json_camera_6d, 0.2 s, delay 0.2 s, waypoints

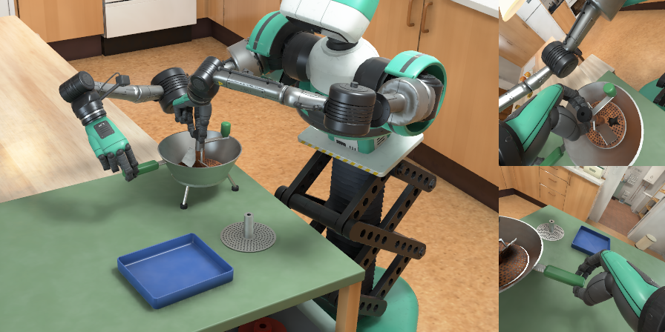R -278 12 1900, 21 79 58, 53 41 -75, 18, tips 15 29 124, 24 62 125, 6 63 125, -10 43 56, -22 42 51. L -121 -76 1988, -1 88 47, 40 43 -81, 23, tips 14 -27 124, 24 -66 125, 7 -64 125, -9 -40 60, -21 -39 54. Base. Camera 1034, 3 -88 -47
{"right": {"position": [-0.278, 0.012, 1.900], "rotation": [0.825, -0.460, 0.328, 0.525, 0.409, -0.746], "gripper": 0.018, "thumb": [0.015, 0.029, 0.124], "index": [0.024, 0.062, 0.125], "middle": [0.006, 0.063, 0.125], "ring": [-0.010, 0.043, 0.056], "little": [-0.022, 0.042, 0.051]}, "left": {"position": [-0.121, -0.076, 1.988], "rotation": [0.916, -0.180, 0.358, 0.401, 0.432, -0.808], "gripper": 0.023, "thumb": [0.014, -0.027, 0.124], "index": [0.024, -0.066, 0.125], "middle": [0.007, -0.064, 0.125], "ring": [-0.009, -0.040, 0.060], "little": [-0.021, -0.039, 0.054]}, "base": [0.000, 0.000, 0.000]}

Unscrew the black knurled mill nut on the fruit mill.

{"right": {"position": [-0.278, 0.013, 1.899], "rotation": [0.826, -0.459, 0.327, 0.523, 0.410, -0.747], "gripper": 0.004, "thumb": [0.019, 0.055, 0.115], "index": [0.021, 0.049, 0.121], "middle": [0.006, 0.051, 0.120], "ring": [-0.010, 0.043, 0.056], "little": [-0.021, 0.041, 0.052]}, "left": {"position": [-0.119, -0.075, 1.988], "rotation": [0.371, -0.438, 0.819, 0.929, 0.190, -0.319], "gripper": 0.009, "thumb": [0.017, -0.044, 0.119], "index": [0.023, -0.058, 0.122], "middle": [0.006, -0.054, 0.121], "ring": [-0.010, -0.040, 0.058], "little": [-0.021, -0.039, 0.053]}, "base": [0.000, 0.000, 0.000]}
